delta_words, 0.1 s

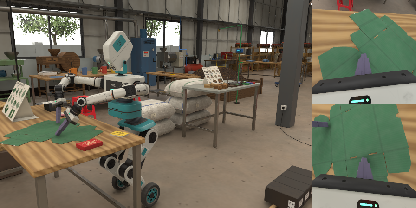R -725 535 1865, 6 88 -47, -75 35 55, 0. L -624 535 1587, -62 78 -12, -54 -31 78, 0. Base. Camera 556, 0 21 98, 100 0 0

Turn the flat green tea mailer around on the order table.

R right 45 down 5 away 3 tipaway 3 ccw 1 tipright 4 open 1 L left 34 down 4 near 12 tipnear 3 tipleft 3 B500500500
